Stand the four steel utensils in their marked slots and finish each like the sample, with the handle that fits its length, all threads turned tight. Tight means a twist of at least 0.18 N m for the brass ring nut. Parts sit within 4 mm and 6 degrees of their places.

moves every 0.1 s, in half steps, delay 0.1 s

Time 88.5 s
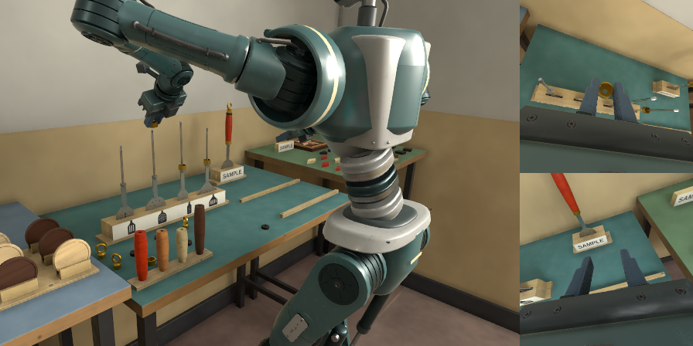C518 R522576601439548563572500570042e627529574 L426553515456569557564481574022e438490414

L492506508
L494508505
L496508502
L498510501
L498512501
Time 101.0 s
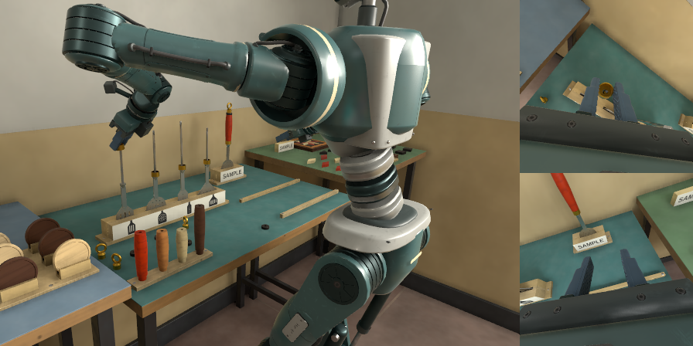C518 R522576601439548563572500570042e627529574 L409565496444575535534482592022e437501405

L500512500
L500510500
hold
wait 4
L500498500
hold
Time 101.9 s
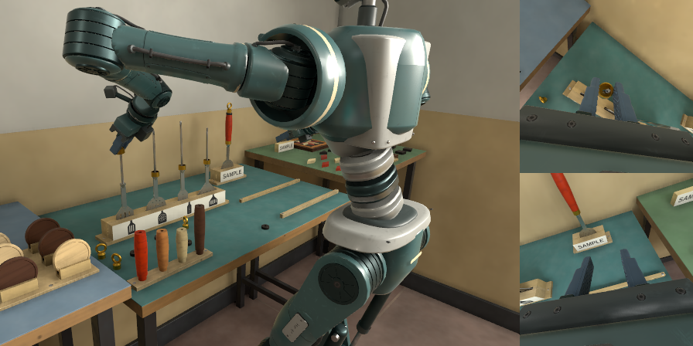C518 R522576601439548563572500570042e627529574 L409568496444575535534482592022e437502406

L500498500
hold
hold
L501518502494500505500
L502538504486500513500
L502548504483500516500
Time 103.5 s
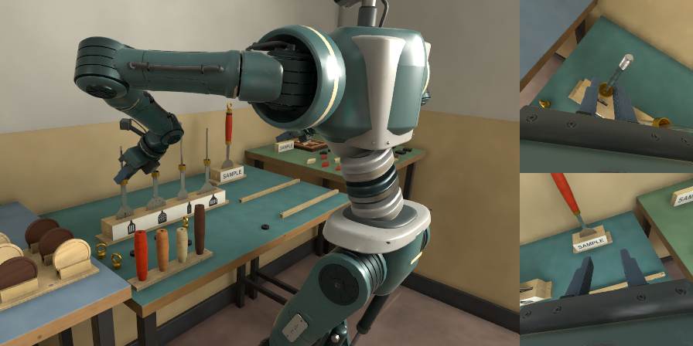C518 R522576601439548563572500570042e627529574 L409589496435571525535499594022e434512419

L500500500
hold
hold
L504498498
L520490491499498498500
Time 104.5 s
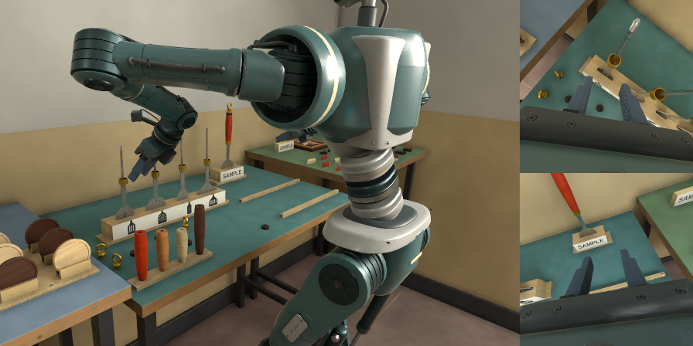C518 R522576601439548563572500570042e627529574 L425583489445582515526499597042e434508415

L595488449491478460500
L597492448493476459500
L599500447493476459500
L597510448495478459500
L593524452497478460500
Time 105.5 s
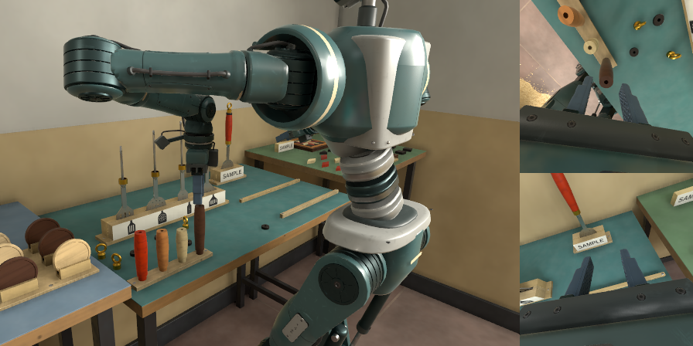C518 R522576601439548563572500570042e627529574 L466590468500600499493501600042e437512403

hold
hold
L500520500502500499500
L503540501
L503552501
L500554500
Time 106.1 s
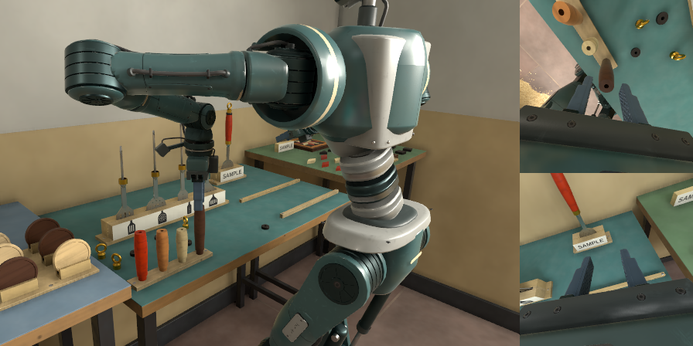C518 R522576601439548563572500570042e627529574 L467595468501600500493500600042e436514405

L500550500
L502542499
L500524500
hold
hold
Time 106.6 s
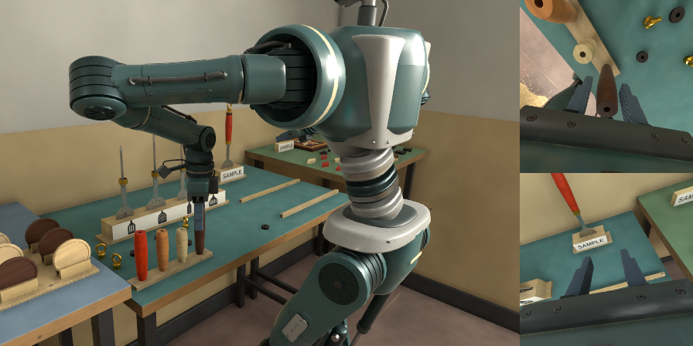C518 R522576601439548563572500570042e627529574 L467606468501600500493500600042e436519408

hold
L500500500500500500460
L500500500500500500460
L500500500500500500460
hold
hold
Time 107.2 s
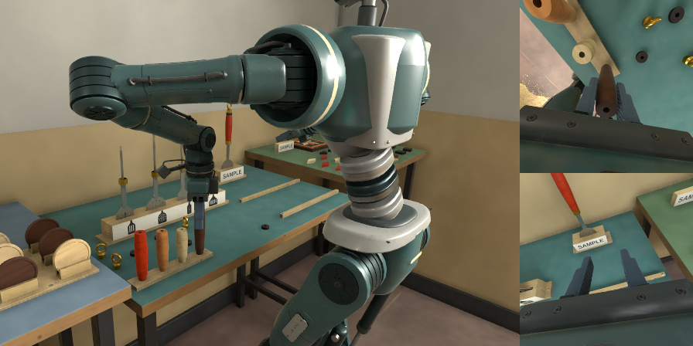C518 R522576601439548563572500570042e627529574 L467606468501600500493500600027e436519408

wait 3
L500474500
L498448501e501472487
L496434506500502500500e500464491
L494430516500506500500
L488422536500510500500
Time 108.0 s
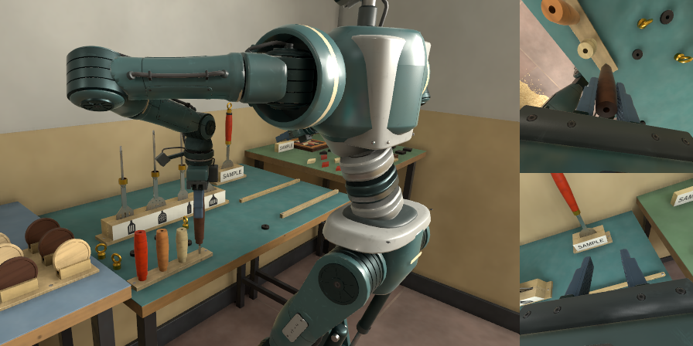C518 R522576601439548563572500570042e627529574 L466597469500600500493500600027e436514406

L479418555502514499500
L477416567502518499500
L477418571502518499500
L478420573503518501500e499458553
L479422575503518501500e501458552
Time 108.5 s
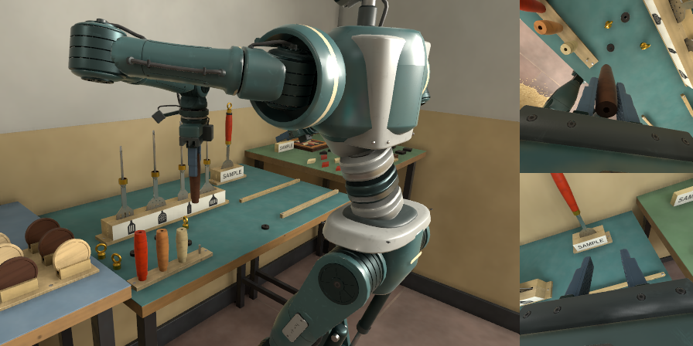C518 R522576601439548563572500570042e627529574 L461575483501600501507499600026e435505414

L479424575502518499500e504464553
L479424577504518498500
L478424580504518498500
L480426579502516499500
L480428579502516499500
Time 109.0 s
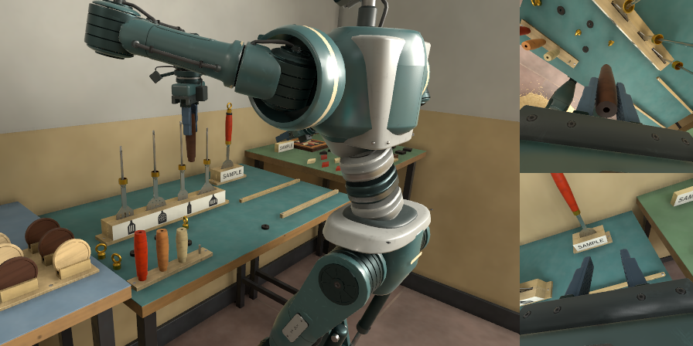C518 R522576601439548563572500570042e627529574 L455554504503600504524496597026e436495430

L478428578503518501500
L474432579503518501500e527472571
L471438578502516499500e532474573
L472452565502512499500
L477470547503508501500
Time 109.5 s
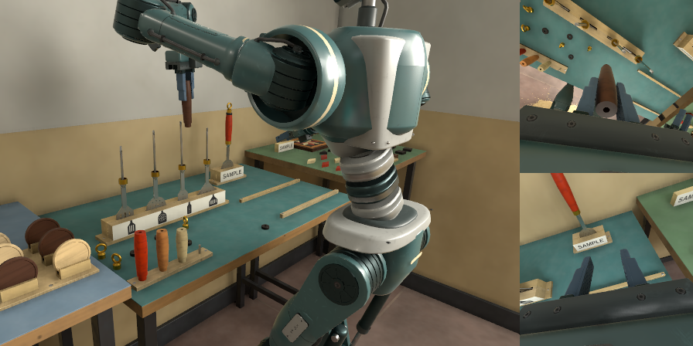C518 R522576601439548563572500570042e627529574 L448535526505600504540494592026e442488449

L486486524
hold
L498500501500500500500
hold
hold
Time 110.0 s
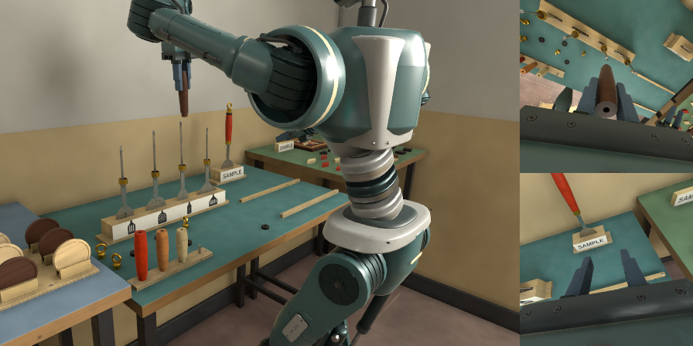C518 R522576601439548563572500570042e627529574 L445531532504600505543494590026e445488455

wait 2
L498500501
L495502502
L491504504
L489504505
L491506504
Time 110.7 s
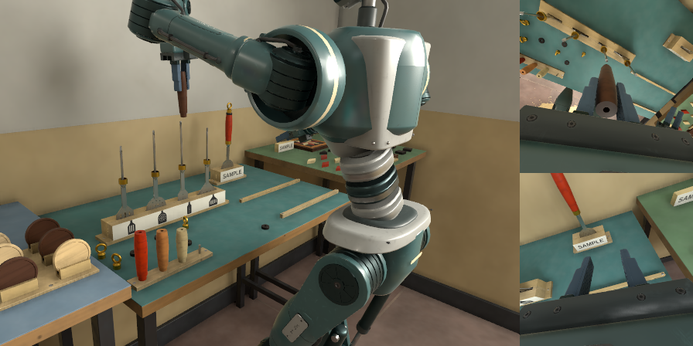C518 R522576601439548563572500570042e627529574 L444531533505600505543494590026e446488456

L493506503
L493508503
L495510502
L496512502
L498512501
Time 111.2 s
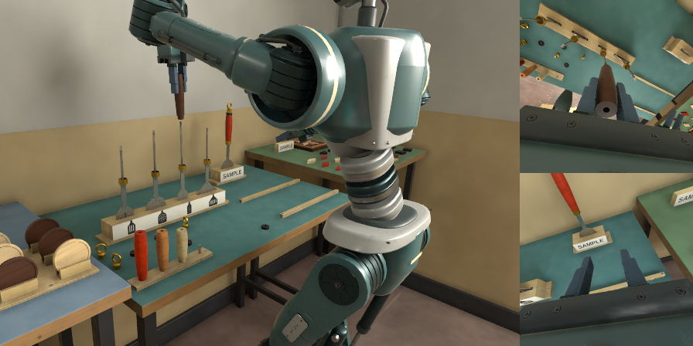C518 R522576601439548563572500570042e627529574 L442533534505600505543494590026e446490457

L499510498
L500510496
L500510496
L501510497
L500510500
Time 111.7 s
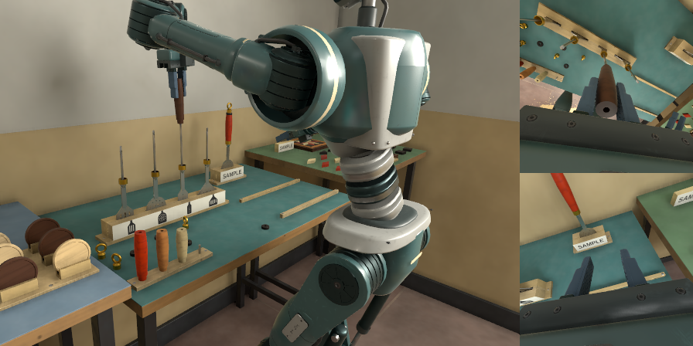C518 R522576601439548563572500570042e627529574 L442536533505600505543494590026e445491456

L500512500
L500510500
L500506500
hold
hold
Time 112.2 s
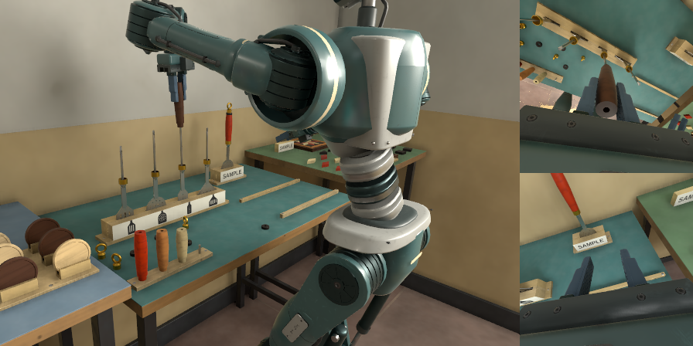C518 R522576601439548563572500570042e627529574 L442539533505600505543494590026e444492456

hold
L506522499495500504500e502498505
L511546500492500508500
L509564500494502507500
L504572500
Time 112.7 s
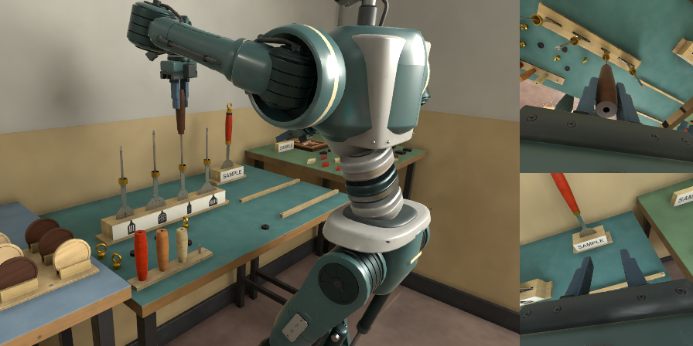C518 R522576601439548563572500570042e627529574 L443546533501600501543498590026e444493457

L500576500498500501500
L498574501e496530502
L500564500e497524503
L500550500e497524503
L500528500e498514501
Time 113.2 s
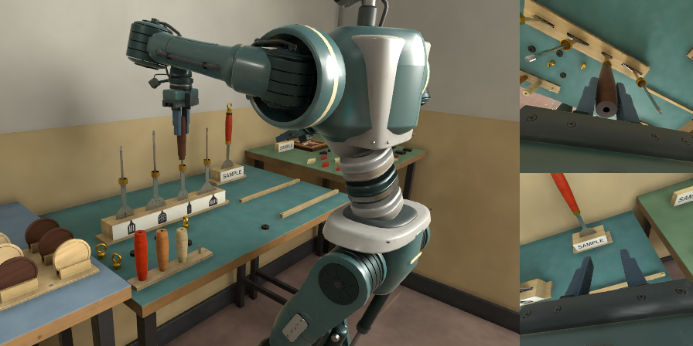C518 R522576601439548563572500570042e627529574 L443565533500600500544500590026e443501458

hold
hold
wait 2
L502502504
L504506505
L504508505
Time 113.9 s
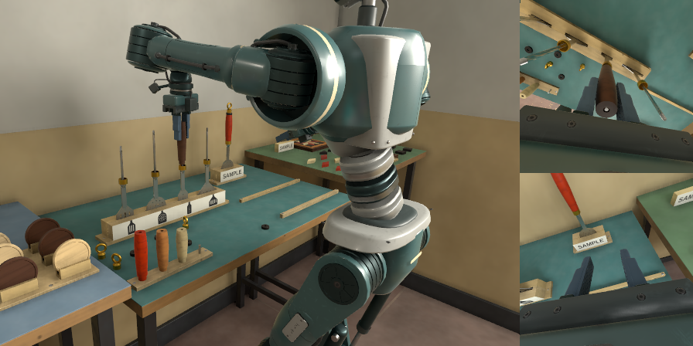C518 R522576601439548563572500570042e627529574 L443567533500600500544500590026e443503459

L503510501
L500512500
L499512498
L497510499
L499508498
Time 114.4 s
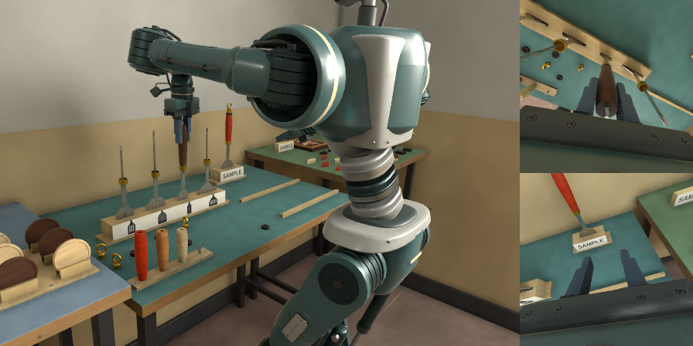C518 R522576601439548563572500570042e627529574 L444570534500600500544500590026e443505459

L499506498
hold
hold
L500502500500500500516
hold
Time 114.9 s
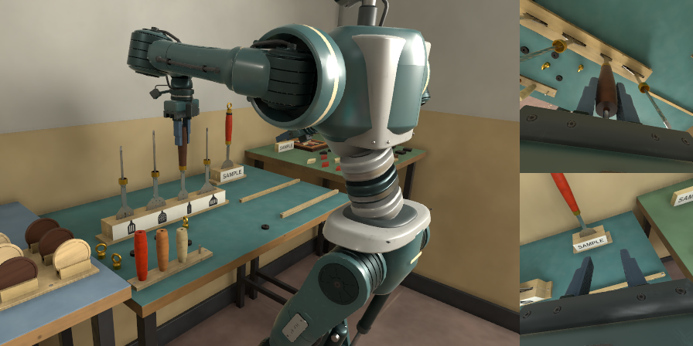C518 R522576601439548563572500570042e627529574 L444571533500600500544500590026e443506459

hold
hold
hold
L516498493
L537498479500498500500
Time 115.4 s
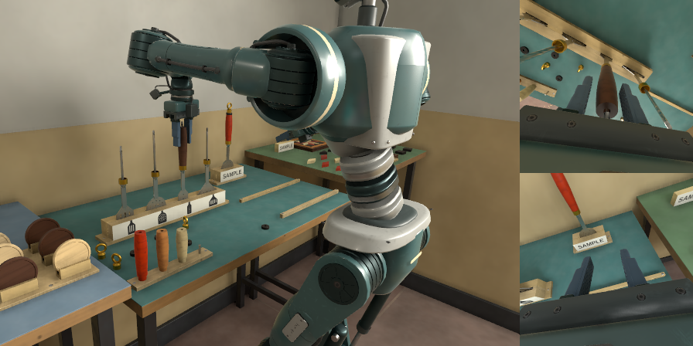C518 R522576601439548563572500570042e627529574 L444572533500600500544500590042e443506459

L545502458500494500500e485488467
L544506437500490500500e479486448
L531508416500486500500e474490433
L514508404499486498500e473492416
L500508397499486498500
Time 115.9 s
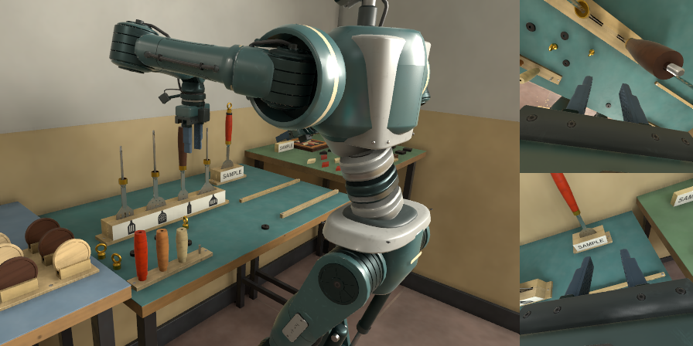C518 R522576601439548563572500570042e627529574 L454572517500600500536500593042e438503448

L491510397499484498500
L486508399499484498500
L481508399500486500500
L480508400498486501500e503502398
L478508400497486499500e510506395
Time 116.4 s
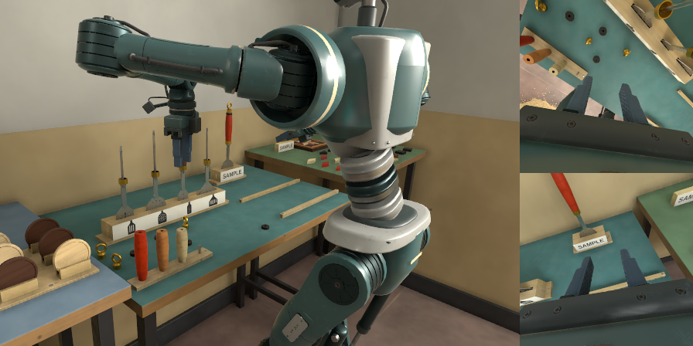C518 R522576601439548563572500570042e627529574 L452575489500600501523499597042e434504420

L476510401499484498500e519512395
L475512399498484501500
L474514402498486501500
L474518402499486498500
L475524404500486500500
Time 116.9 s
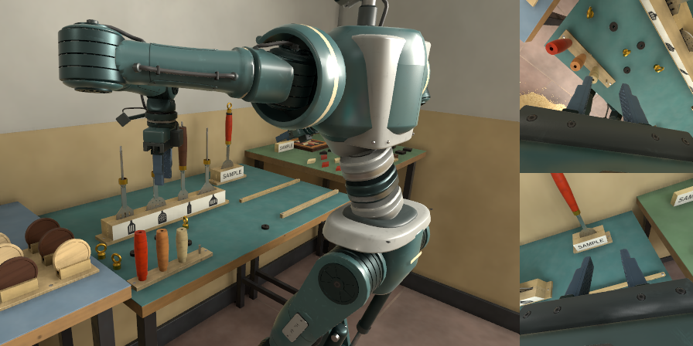C518 R522576601439548563572500570042e627529574 L445578462500600500508499600042e441507391

L476532406498486501500
L479542413498484501500
L481552423500486500500
L487554447500490500500
L494548472498492501500
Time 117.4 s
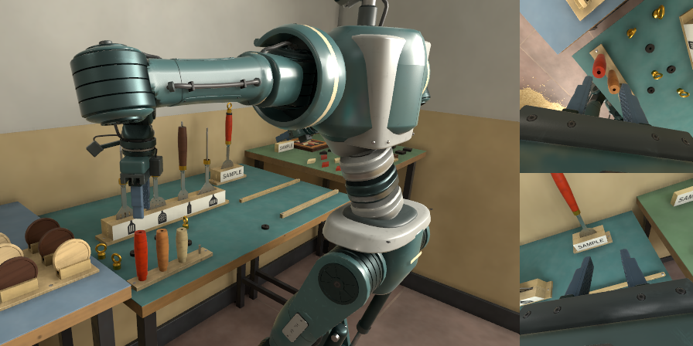C518 R522576601439548563572500570042e627529574 L440589439500600501495499600042e456514369

L497530493
hold
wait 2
L500500500
hold
L502516499
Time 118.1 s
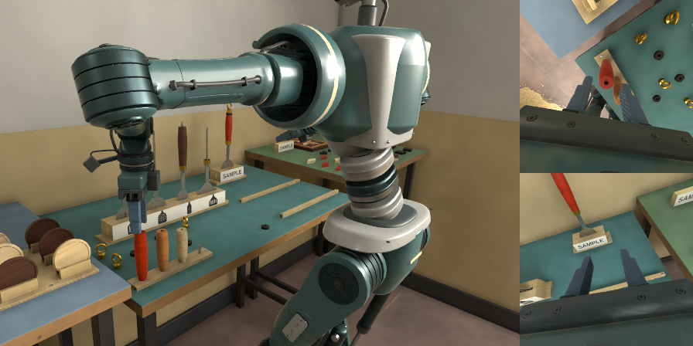C518 R522576601439548563572500570042e627529574 L439594437500600500492500600042e457515368

L503536501499500498500
L503550501
L500554500
L500552500
L500544500
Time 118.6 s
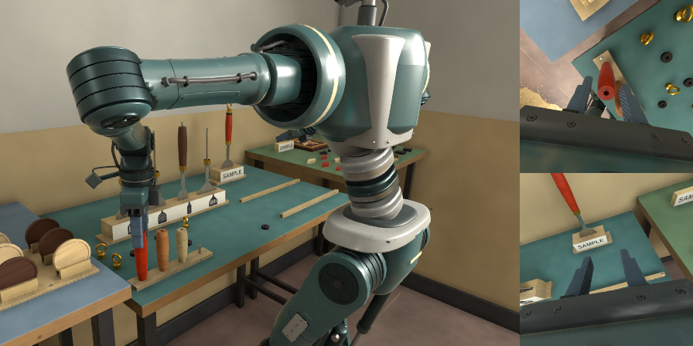C518 R522576601439548563572500570042e627529574 L440604437501600499492501600042e454515372

L500528500
L500510500
hold
L500500500502500499500
L500500500
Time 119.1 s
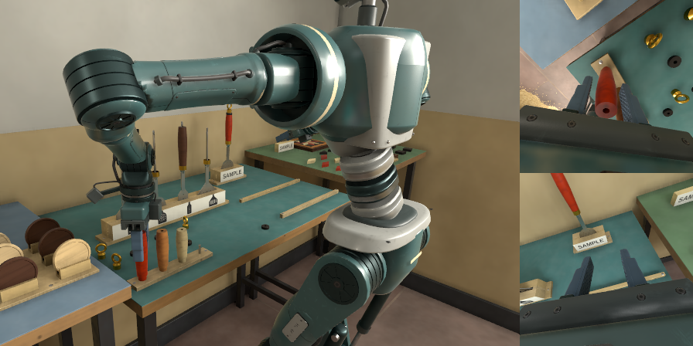C518 R522576601439548563572500570042e627529574 L440610437501600500492501600042e452516374

hold
L500498500500500500460
L500498500500500500460
L500500500500500500462
hold
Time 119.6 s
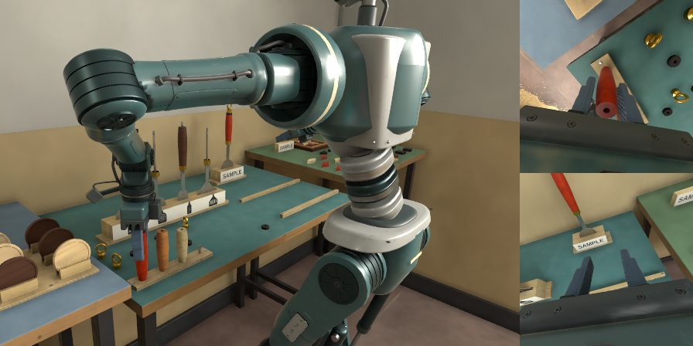C518 R522576601439548563572500570042e627529574 L440610437501600500492500600029e452516374

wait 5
L500502500
hold
hold
L500476500
L499446503
L494422511500504500500
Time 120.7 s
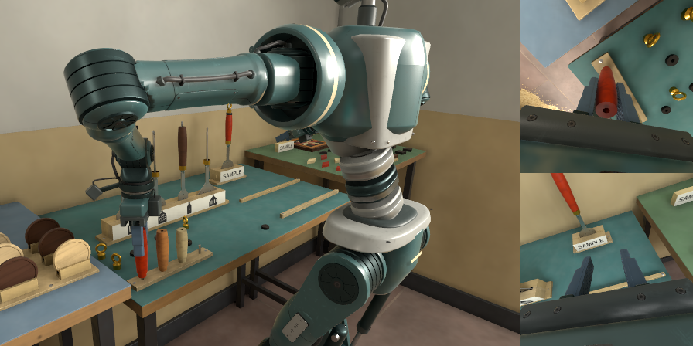C518 R522576601439548563572500570042e627529574 L440607437501600500492500600026e453516373

L491410524500508500500
L487410545502514499500
L485414566502516499500
L487420578502518499500
L491426583502518499500e457474565
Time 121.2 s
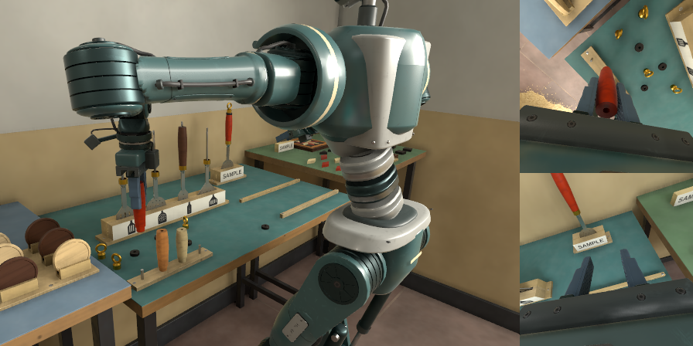C518 R522576601439548563572500570042e627529574 L437583448501600501503499600026e451513374

L494430586502518499500e456468574
L496432589503518501500e461464579
L497434591503516501500e466468581
L499434590502516499500e471468583
L499434590504518498500e478466584
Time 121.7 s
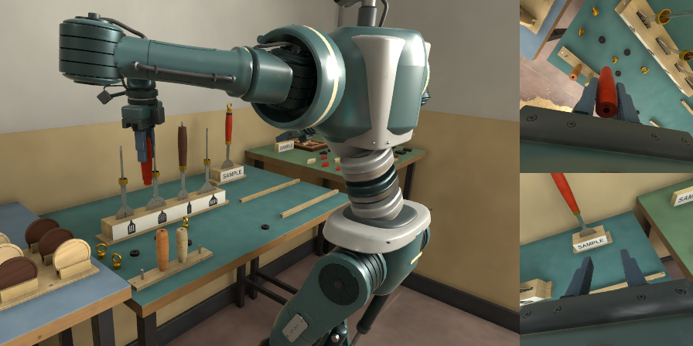C518 R522576601439548563572500570042e627529574 L435564473502600503520497598026e440505394

L497436591504518498500
L497436591502518499500
L495436592502518499500
L490440592502516499500
L485446590502516499500
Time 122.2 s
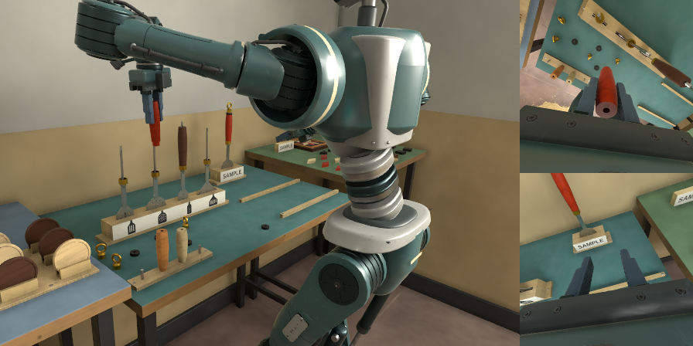C518 R522576601439548563572500570042e627529574 L434547498504600504536495593026e436496418

L485460575503512501500
L489474553503506501500e510484552
L492488527
hold
hold
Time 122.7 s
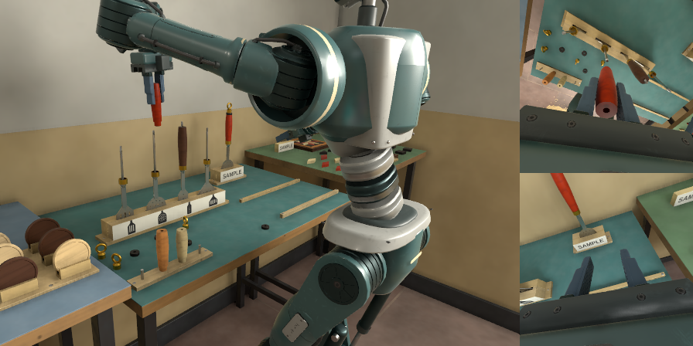C518 R522576601439548563572500570042e627529574 L430539512505600505543494590026e438492436

hold
hold
L496502502
L491506504
L489506505
L491506504
